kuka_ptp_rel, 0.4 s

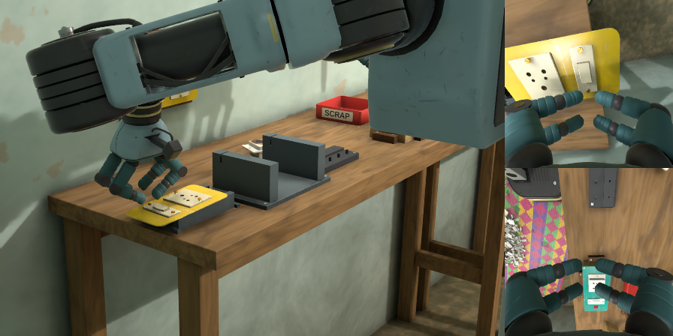R joints 104 91 -104 108 -90 89 -163, 394 -432 144, 0 0 -100, 100 0 0, 14, tips 19 -15 109, 19 15 109, -19 15 109, -19 -15 110. L joints 70 40 -85 100 -110 79 139, 488 146 33, 11 -7 -99, 20 98 -5, 12, tips 19 14 109, 19 -14 109, -19 -14 109, -19 14 109. Torso joints 674. Base. Camera -313 898 434, 59 -75 -31, -79 -62 0

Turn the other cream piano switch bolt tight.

R: GRIP(13.4)
L: PTP_REL {A1 -0.65, A2 -0.96, A3 0.07, A4 -1.21, A5 -0.99, A6 2.03, A7 17.94}
L: GRIP(12.0)
